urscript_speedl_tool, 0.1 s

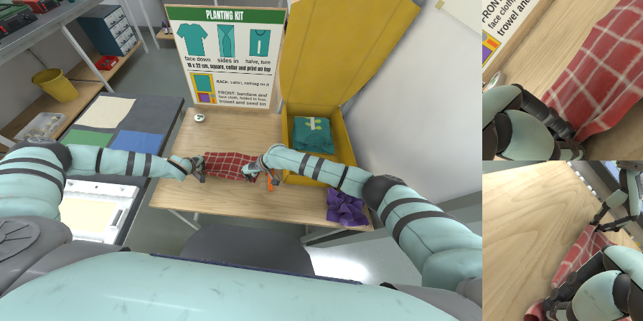R 30 645 309, 1 100 0, -99 1 15, 0, tips 10 34 105, 18 35 103, 3 43 106. L -178 646 351, 0 100 -1, -20 -1 -98, 0, tips 14 -31 106, 19 -43 106, 3 -43 105. Base. Head 7 55. Camera 1443, 0 85 53, 100 1 0

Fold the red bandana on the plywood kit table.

speedl(in_tool([-0.002, -0.013, 0.003, 0.00, 0.00, 0.00]), a=5) # right
rq_move(255) # right
set_thumb([-0.005, -0.029, 0.013]) # right
set_index([0.003, 0.021, 0.014]) # right
set_middle([-0.005, 0.031, 0.009]) # right
speedl(in_tool([-0.002, 0.012, 0.006, 0.00, 0.00, 0.00]), a=5) # left
rq_move(255) # left
set_thumb([0.002, 0.032, 0.017]) # left
set_index([0.007, -0.032, 0.023]) # left
set_middle([-0.003, -0.020, 0.009]) # left
set_base([0.000, 0.000, 0.00])
set_head([0.00, 0.00])
